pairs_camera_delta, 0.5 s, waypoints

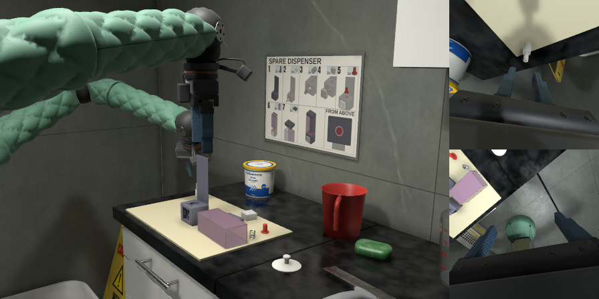R -45 -16 871, 0 98 19, 21 19 -96, 110. L -93 78 1502, 6 75 66, -99 -3 13, 33. Base. Camera 465, 0 -98 -20

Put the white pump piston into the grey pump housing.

R: position x=+0 y=+0 z=+0 | L: position x=+1 y=+33 z=+7 rotation rx=+0.0 ry=+0.1 rz=-0.4 | base forward=+0 left=+0 turn_left=+0.0
